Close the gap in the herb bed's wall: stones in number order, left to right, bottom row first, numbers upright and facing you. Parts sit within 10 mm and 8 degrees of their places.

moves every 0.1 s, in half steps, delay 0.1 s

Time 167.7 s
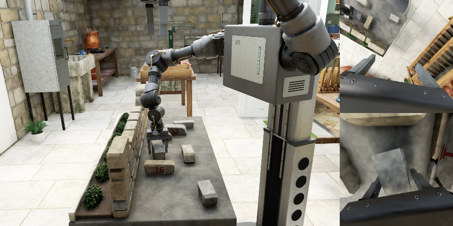C518 R478667588500600500401500484069e481554633 L488510462500600500535500406110e552455466

hold
R498500500
hold
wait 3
R500476508
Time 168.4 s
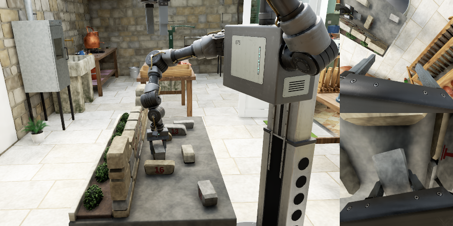C518 R479668588500600500401500484056e481555633 L488510462500600500535500406110e552455466

R499450522
R497418552498502500500
R500392582498504500500
R501388606500506500500e558416615
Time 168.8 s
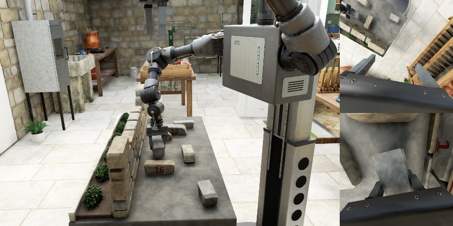C518 R478660593500600499401500484056e482549639 L487510462500600500535500406110e552455466

R500396614500506500500e572424612
R500408618500506500500
R498410622500506500500
R496412620500506500500
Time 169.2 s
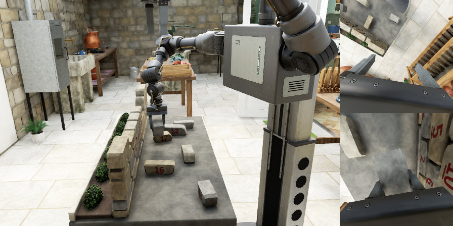C518 R478640616500600499401500489056e497535663 L488510462500600500535500406110e552455466

R494412622500508502500
R486414617500508502500
R474414615500508500500
R454416610500508500500
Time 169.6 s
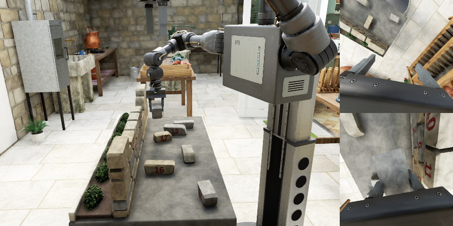C518 R476624641500600498400500493056e518531679 L488510462500600500535500406110e552455466

R437424601500508500500
R418438584500506500500
R404452567500504502500
R407484551e428478452
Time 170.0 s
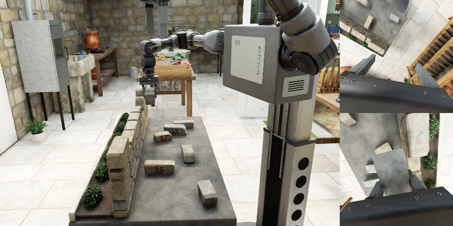C518 R464611662501600496400500498056e520529680 L488510462500600500535500406110e552455466

R422516538502502502500e428490450
R447544525e442504459
R471558513e461514472
R490548503
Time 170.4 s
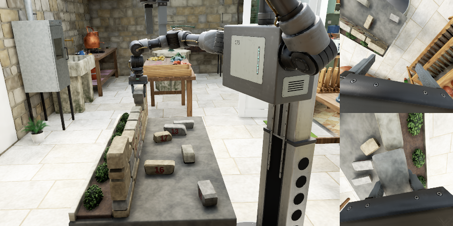C518 R448615671500600496400500500056e507528672 L488510462500600500535500406110e552455466

R498526498
R500502496
R502492496
hold
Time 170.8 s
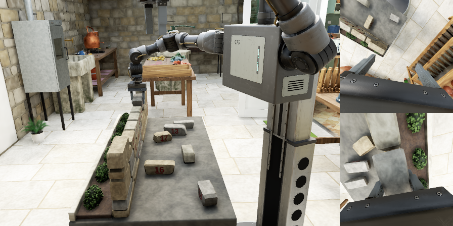C518 R447624672500600497400500500056e504530669 L488510462500600500535500406110e552455466

hold
hold
hold
hold
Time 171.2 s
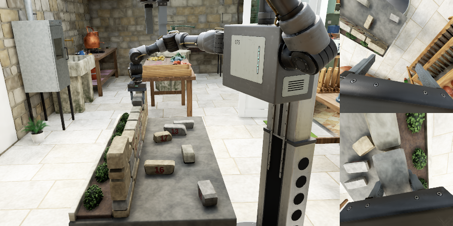C518 R447624672500600497400500500056e504530669 L488510462500600500535500406110e552455466

R502484494
hold
hold
hold
